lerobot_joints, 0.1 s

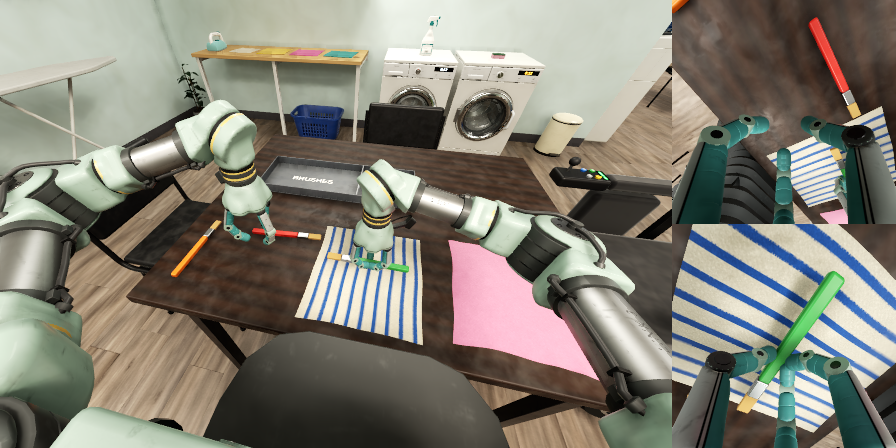R joints 78 11 -81 90 -143 119 38, 489 9 36, 0 0 -100, -100 0 0, 8, tips 0 -18 144, 4 8 140, -6 8 141. L joints 84 53 -73 113 -135 129 14, 449 270 131, 0 0 -100, 100 0 0, 42, tips 0 30 146, 24 -14 146, -24 -14 146. Torso joints 241. Base. Camera 107 18 535, 70 14 -70, 20 -98 0
{"right_j1.pos": 78.0, "right_j2.pos": 10.8, "right_j3.pos": -81.2, "right_j4.pos": 90.3, "right_j5.pos": -142.5, "right_j6.pos": 119.0, "right_j7.pos": 37.5, "right_grip.pos": 6, "right_thumb_x.pos": 0.0, "right_thumb_y.pos": -17.9, "right_thumb_z.pos": 144.3, "right_index_x.pos": 4.3, "right_index_y.pos": 8.0, "right_index_z.pos": 140.3, "right_middle_x.pos": -5.6, "right_middle_y.pos": 7.8, "right_middle_z.pos": 140.9, "left_j1.pos": 84.3, "left_j2.pos": 52.5, "left_j3.pos": -72.7, "left_j4.pos": 113.4, "left_j5.pos": -134.9, "left_j6.pos": 129.3, "left_j7.pos": 13.9, "left_grip.pos": 29, "left_thumb_x.pos": 0.0, "left_thumb_y.pos": 30.3, "left_thumb_z.pos": 146.5, "left_index_x.pos": 24.5, "left_index_y.pos": -13.7, "left_index_z.pos": 146.0, "left_middle_x.pos": -24.4, "left_middle_y.pos": -14.3, "left_middle_z.pos": 146.0, "t1.pos": 240.7, "forward.pos": 0.0, "left.pos": 0.0, "turn_left.pos": 0.0}

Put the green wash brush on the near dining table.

{"right_j1.pos": 76.3, "right_j2.pos": 10.9, "right_j3.pos": -81.7, "right_j4.pos": 90.0, "right_j5.pos": -143.3, "right_j6.pos": 117.4, "right_j7.pos": 37.9, "right_grip.pos": 14, "right_thumb_x.pos": 0.0, "right_thumb_y.pos": 10.9, "right_thumb_z.pos": 126.6, "right_index_x.pos": -19.4, "right_index_y.pos": -11.1, "right_index_z.pos": 117.2, "right_middle_x.pos": 18.4, "right_middle_y.pos": -10.8, "right_middle_z.pos": 117.8, "left_j1.pos": 84.4, "left_j2.pos": 52.5, "left_j3.pos": -72.7, "left_j4.pos": 113.4, "left_j5.pos": -134.9, "left_j6.pos": 129.3, "left_j7.pos": 13.8, "left_grip.pos": 32, "left_thumb_x.pos": 0.0, "left_thumb_y.pos": 30.8, "left_thumb_z.pos": 146.9, "left_index_x.pos": 27.2, "left_index_y.pos": -15.0, "left_index_z.pos": 146.6, "left_middle_x.pos": -26.9, "left_middle_y.pos": -15.9, "left_middle_z.pos": 146.6, "t1.pos": 240.7, "forward.pos": 0.0, "left.pos": 0.0, "turn_left.pos": 0.0}
